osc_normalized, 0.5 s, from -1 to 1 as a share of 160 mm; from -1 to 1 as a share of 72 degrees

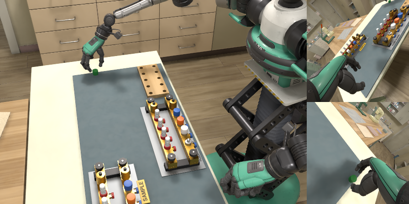R 631 -461 52, 0 1 -100, 96 27 0, 41, tips 15 19 124, 24 75 126, 6 75 125, -9 40 66, -21 39 60. L 417 419 169, 0 -1 -100, -85 53 0, 42, tips 15 -18 124, 24 -75 126, 6 -75 125, -9 -40 66, -21 -39 60. Base. Camera 821 857 945, -26 -72 -65, -94 34 0

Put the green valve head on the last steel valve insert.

[0.003, -0.004, -0.119, 0.000, 0.000, 0.000, 0.41, 0.000, 0.049, -0.003, 0.000, -0.033, -0.003, 0.000, -0.033, -0.003, 0.000, 0.000, -0.007, 0.000, 0.000, 0.000, 0.000, 0.000, 0.000, 0.000, 0.000, 0.000, 0.14, 0.000, 0.000, 0.000, 0.000, 0.000, 0.000, 0.000, 0.000, 0.000, 0.000, 0.000, 0.000, 0.000, 0.000, 0.000, 0.000, 0.000, 0.000]
